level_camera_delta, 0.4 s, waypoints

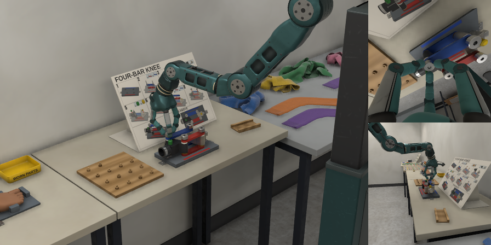R -65 950 1954, 15 99 -4, 94 -15 -32, 24, tips 0 -21 152, 17 10 152, -18 10 152. Base. Camera 1052, 0 42 91, 100 1 0

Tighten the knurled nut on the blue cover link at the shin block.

R502498500499450500509t500496500i505502500m497502500 B500500501
